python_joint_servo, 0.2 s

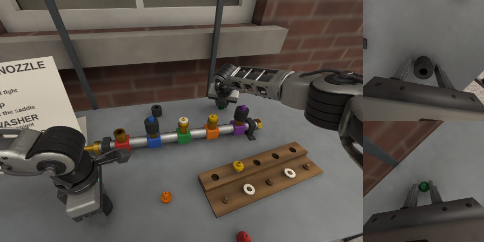R joints 86 18 -105 46 -110 58 63, 695 -230 847, 48 -21 -85, -40 -91 0, 27. L joints 90 53 -107 134 -102 78 10, 300 174 841, 0 0 -100, -95 -31 0, 60. Torso joints 366. Base. Camera 124 -7 1248, 76 -6 -65, -8 -100 0
right.servo_j([1.497, 0.320, -1.826, 0.806, -1.925, 1.013, 1.096])
right.gripper.move(0.027)
left.servo_j([1.573, 0.926, -1.872, 2.343, -1.778, 1.360, 0.180])
left.gripper.move(0.060)
torso.move(0.366)
base.move(0.000, 0.000, 0.000)

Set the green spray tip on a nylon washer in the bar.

right.gripper.move(0.010)
